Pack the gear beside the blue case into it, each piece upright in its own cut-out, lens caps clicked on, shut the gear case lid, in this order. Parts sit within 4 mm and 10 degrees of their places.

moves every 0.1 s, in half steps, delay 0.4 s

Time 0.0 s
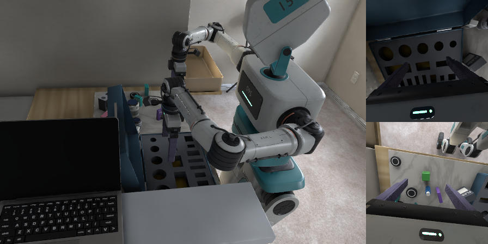C538 R511698555500600500519500402128e553642616 L505698458500600500481500598128e542637393

hold
L500488500
L500472500
L505454492
L511438479
L521434460
L533440439
L541448425e548474440
L545454419e562462437
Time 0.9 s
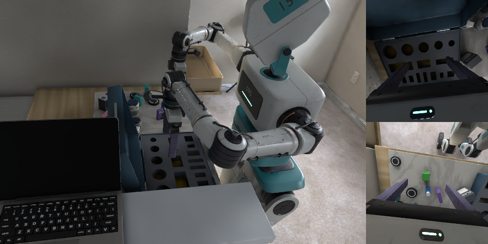C538 R511698555500600500519500402128e553642616 L506690457500600500481500598128e542634392

L547456419e566470437
L547458419e570474442
L545460419e572476448
L544458418e574484451
L544458418e575482460
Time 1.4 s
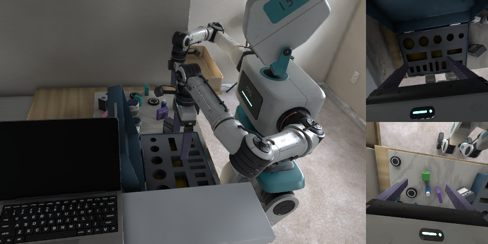C538 R511698555500600500519500402128e553642616 L517674436499600500481500598128e558625375

L545458419e579480465
L545460419e574488470
L546464417e573496473
L542476423e566506476
L536490436e553516481
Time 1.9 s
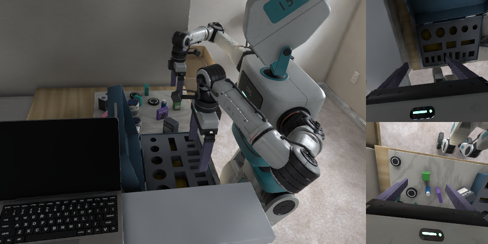C538 R511698555500600500519500402128e553642616 L530662413499600501481499598128e579619362

L524512455
L511534477
L504540492
L502532499
L501520502
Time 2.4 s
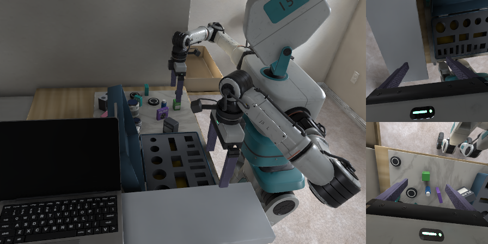C538 R511698555500600500519500402128e553642616 L540658395500600501481499598128e596623355

hold
hold
hold
R500494500e500494500 L500494500e500492500
R500480500e500480500 L500480500e500478500
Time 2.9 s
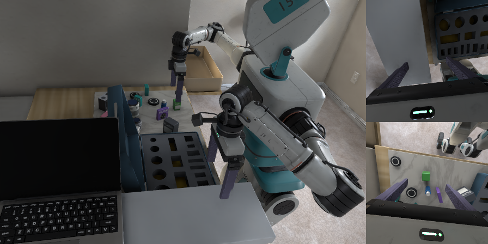C538 R511698555500600500519500402128e553642616 L541665394500600500481500598128e598626354

R500468500e500464500 L500466500e500464500
R500462500e500458500 L500460500e500460500
R500466500e500464500 L500466500e500464500
R500478500e500478500 L500480500e500478500
hold
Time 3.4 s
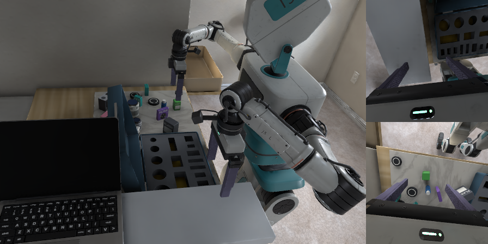C538 R511694555500600500519500402128e553638616 L541660394500600500481500598128e598622354

hold
hold
hold
B499500501
B494500508
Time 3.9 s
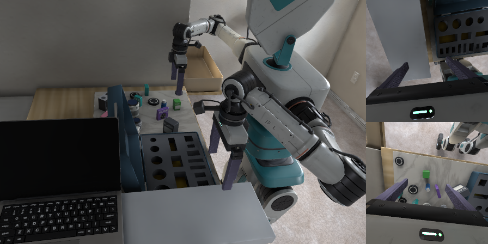C538 R511689555500600500519500402128e553633616 L541656394500600500481500598128e598617354

B483500522
B470499538
R506498498 B460498551
R504498499 L506498500 B452497560
B448497566
L502498499 B446497569
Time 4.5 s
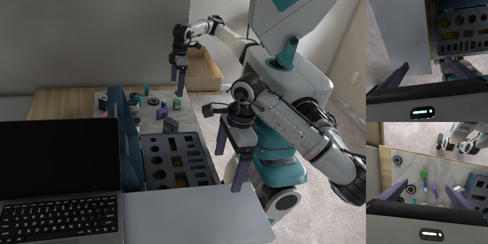C538 R513689550500600500525500403128e552633613 L553656391500600500474500597128e613616355

R500500500 B448497567
L500500500 B452497561
B460498552
L496500501 B469498540
B481499525
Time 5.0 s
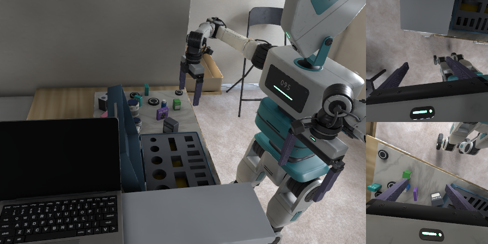C538 R528688532500600500549500413128e550633603 L607656388500600500451500587128e674617368

R498502501 B493500510
R496502501 L493502498 B507500501
B520500499
B533500500
B544500500
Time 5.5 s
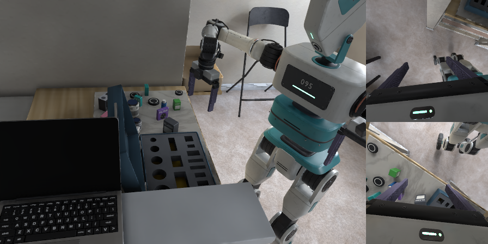C538 R538688525500600500560500420128e550633598 L635655393499600500440500580128e703617381

R499500498 B552500500
B557500501
B560500501
B560500501
L500500500 B556500500
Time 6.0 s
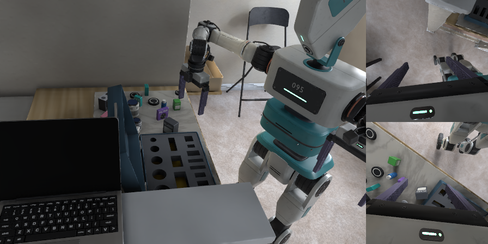C538 R522688514500600500560500420128e534633587 L618656381500600500440500580128e687617370

B549500500
B540500500
B529500500
B516500500
B504500496
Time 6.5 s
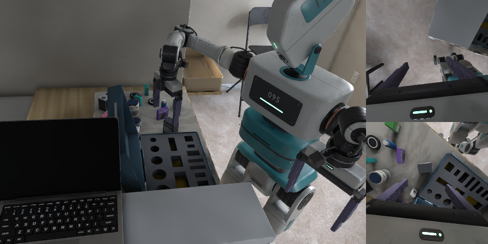C538 R496689495500600500560500420128e509633568 L593656362500600500440500580128e662617351

B499500483
B499500465
R499502503 L496500501 B500500451
B500500444
R501500502 B500500447
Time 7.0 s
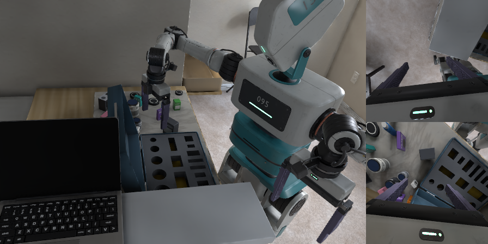C538 R490688491500600500559500419128e502633563 L585656358500600500441500581128e654617346

B501500458
B501501475
R499500496
L503500497
hold
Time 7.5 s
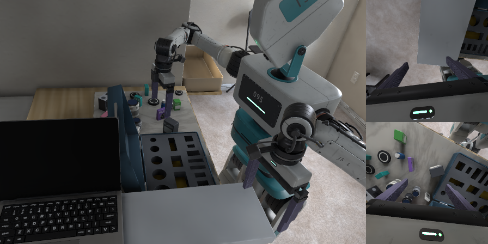C538 R496689515500600500542500409128e524633584 L563655365500600500458500591128e627616339

hold
hold
R482506498500504500500
R461514493500508500460
R439524491500512500460
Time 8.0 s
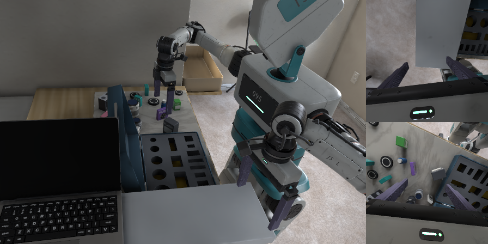C538 R497689516500600500541500409128e525633584 L562656365500600500459500591128e626617339

R423532488500516500460
R419538487500520500500
R421542489501520502500
R437542491501516504460
R455540493499512503470
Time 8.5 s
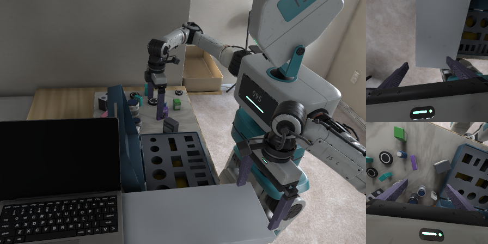C538 R484694514501600500532500405127e519633580 L561656365500600500459500591128e626617339

R475534496499506503500
R489526498
hold
hold
R500500500
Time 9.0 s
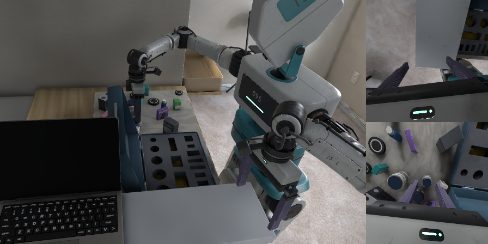C538 R469705512501600500519500402058e513636573 L561656365500600500459500591128e626617339

hold
R501502502
R503510501
R504520500
R504526499
R502526499e497502499
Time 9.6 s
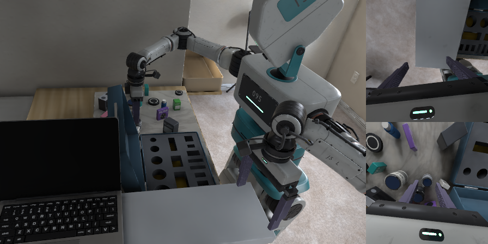C538 R469706512500600500519500402058e513636573 L561656365500600500459500591128e626617339

R500520500e497500499
R498514501e497500499
hold
hold
R500500500500500500460
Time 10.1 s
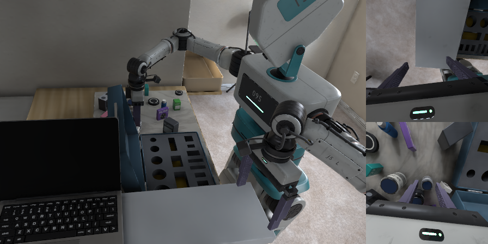C538 R469712512500600500519500402058e513637572 L561656365500600500459500591128e626616339

R500500500500502500460
R500500500500502500460
R500500500500500500500
R500500500500500500460
R500500500500500500490
R500500500500500500490
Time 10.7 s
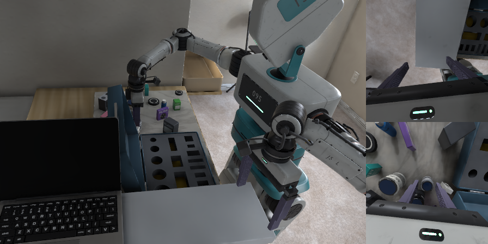C538 R469713512500600500519500402055e513637572 L561656365500600500459500591128e626617339

R500500500500500500490
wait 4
R500482500
R502462499
R502440495
R505426490
R511422472500508500500
R522426451500516500500
